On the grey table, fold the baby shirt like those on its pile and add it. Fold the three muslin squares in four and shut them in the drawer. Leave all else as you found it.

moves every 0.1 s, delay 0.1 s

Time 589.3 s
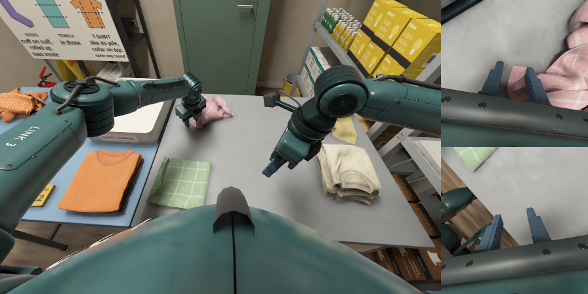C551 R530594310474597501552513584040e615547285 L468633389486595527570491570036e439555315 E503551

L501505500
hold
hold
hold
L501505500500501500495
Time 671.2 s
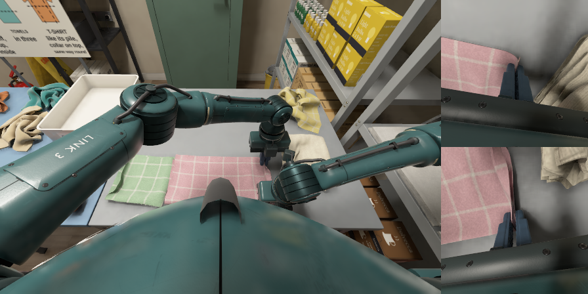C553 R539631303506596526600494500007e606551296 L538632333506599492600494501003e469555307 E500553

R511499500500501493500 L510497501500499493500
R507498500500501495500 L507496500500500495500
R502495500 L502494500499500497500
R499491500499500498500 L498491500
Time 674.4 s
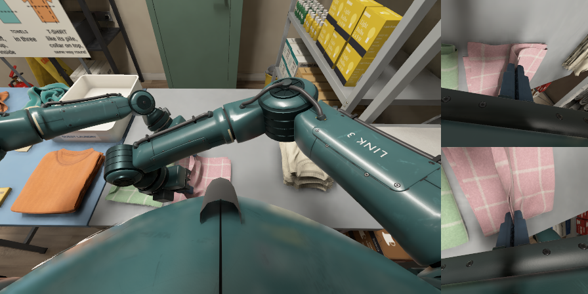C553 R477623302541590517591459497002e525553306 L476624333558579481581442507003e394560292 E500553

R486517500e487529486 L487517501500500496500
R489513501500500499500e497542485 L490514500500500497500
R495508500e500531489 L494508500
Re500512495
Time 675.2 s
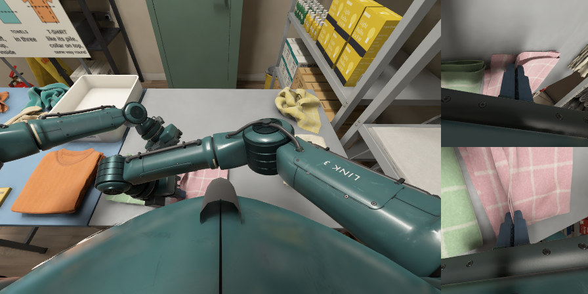C553 R472629303543589517590457497002e522566300 L472630333561577481579439507003e392562290 E500553

R500500500500500502500
R500500500500500502514 L499500500500500499514
R500500500500500501505 L499500500500500499505
L499500500500500500503
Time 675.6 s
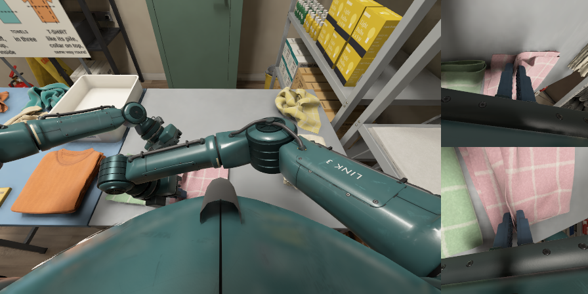C553 R472629303541590517591459497005e523566301 L471630333561577481579439507009e392562290 E500553

L500499500
R500500500500500500505
hold
hold
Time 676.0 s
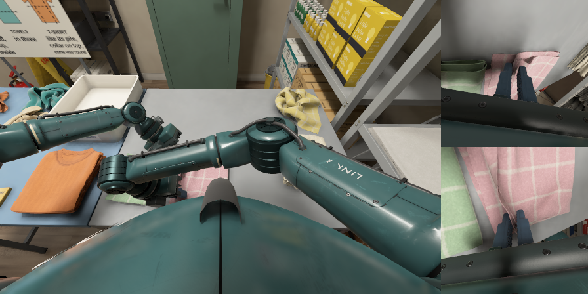C553 R472629303541590517591459497010e523566301 L471629333561577481579439507011e392562290 E500553

hold
R500500500500500500505 L500500500500500500505
L500499500
hold
hold
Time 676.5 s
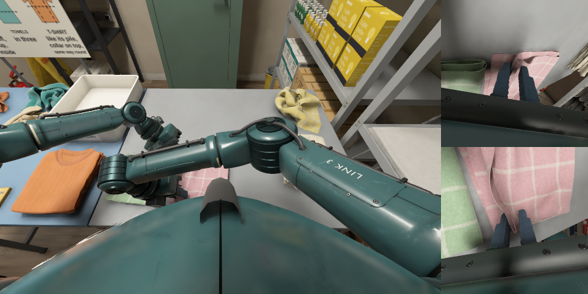C553 R472629303541590517591459497015e523566301 L471629333561577481579439507016e392562290 E500553

R500499500
R497499500499499501500 L498500500
R494499500499499503505 L495499500500500501504
R489499500500500505500 L492499499500500503500
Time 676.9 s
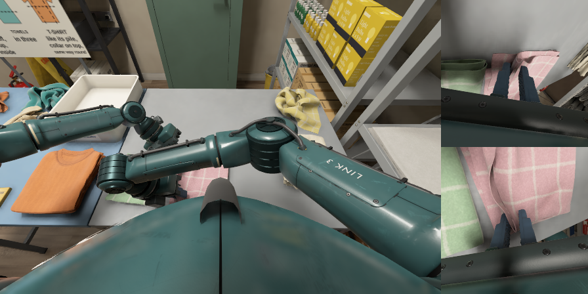C553 R470629303538591517592462498020e523566301 L470629333560578481580440507020e391562289 E500553

R486499500500500507500 L489499499500500504500
R484500500500499508496 L487499500500500505497
R485500500500499509500 L485499500500501506500
R488499499500499509500 L486498500500501507500
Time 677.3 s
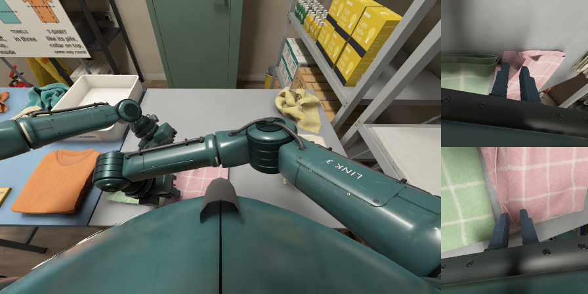C553 R465629303528594517596472499016e523566300 L465628333555581481583445507017e390559289 E500553

R492497500500500508507 L487497501500500507507
R496492500499500507500 L489493502501499508500
R499486500499499507509 L491487503501498510512
R502479500499499507500 L491480504501497512500
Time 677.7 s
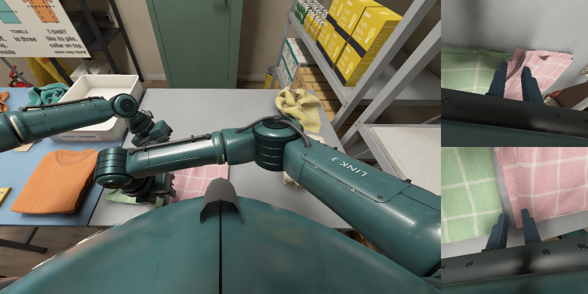C553 R462625302517597517599483500029e527566303 L460625334545588483589456508029e389555289 E500553

R502474500498500506506e514490510 L492476505502497514506
R502474500498500506500e513489509 L491475505502497514500e502478507
R503477500498499505500 L490476504502497512500e501479505
R506482499498497504500 L488479503502497510500
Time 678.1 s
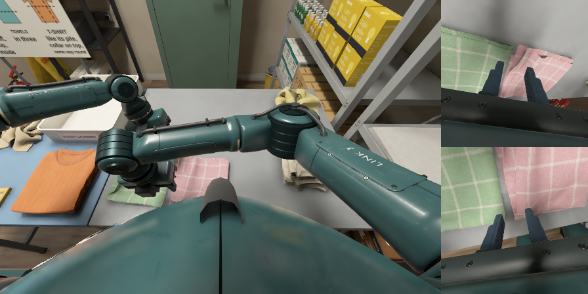C553 R464613302507599514600493501035e533562306 L455613336526596488596475512035e389546291 E500553

R509486497497494503504 L487482501502496508504
R514488496497493503500 L484483500502495507500
R518489494497493503500 L482484500503496507500
R522490492497492502500 L481484501503496506500
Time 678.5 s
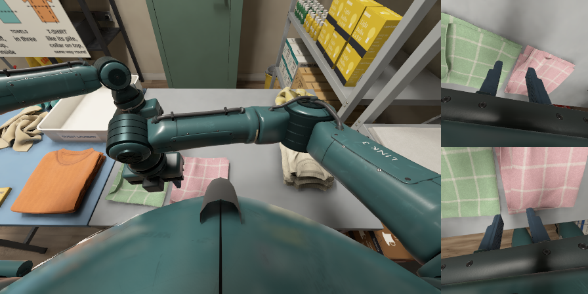C553 R469609301502599511599497510039e541561309 L449607336517598492597484516039e386541289 E500553

R524491491497492502505 L480485500502496506504
R526492490497492503500 L479485500502497506500
R528493490497492503500 L479486500502497506500
R528493490497493502500 L479486500502497505500
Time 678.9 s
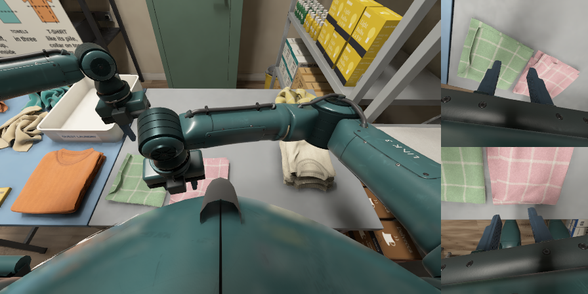C553 R482604296495600506597503524044e554562311 L439600336508600497597493522043e383538285 E500553

R526493490497493502504 L481488499502497505505
R524494490497493502500 L482489499502497504500
R522494491497494502500 L484490500501498504500e496492494
R519495493497495501500 L486491500501498504500
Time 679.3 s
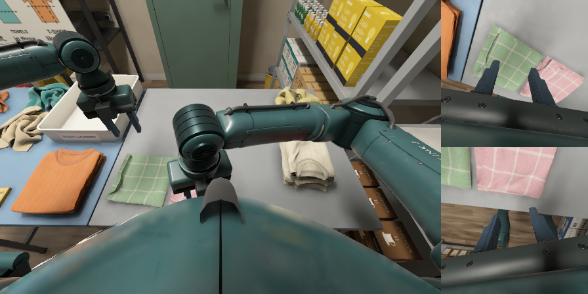C553 R491602292492600502594507532048e566562310 L433595336503600499597498525048e380535281 E500553

R515496495498496501500 L489493500501498503500
R508498497 L494496500
R503500499500500500505 L498499500500500500505
L499500500500500500500
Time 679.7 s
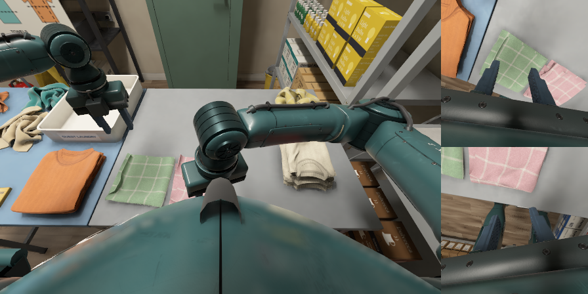C553 R495601291491600500593509535049e571562309 L430593336500600500596500527048e379534280 E500553

R500500500
R500500500500500499497 L500500500500500500497
hold
R500500500500500500500
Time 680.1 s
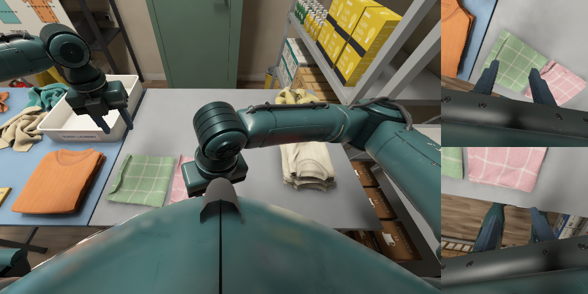C553 R495601291491600500593508535050e570562309 L429593336500600500596500527050e379534280 E500553

hold
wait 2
B493501500
B482502500
B469504500
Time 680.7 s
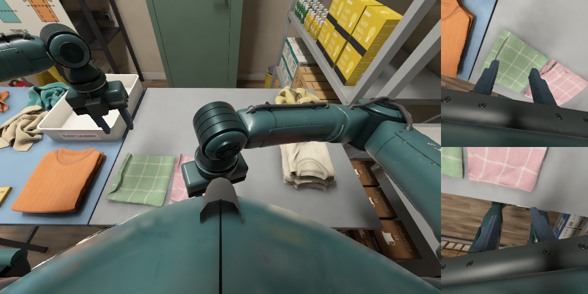C553 R495601291491600500593508535050e571562310 L429594335500600500596500527050e379534281 E500553

B457506500
B447507500
B441508500
B438509500
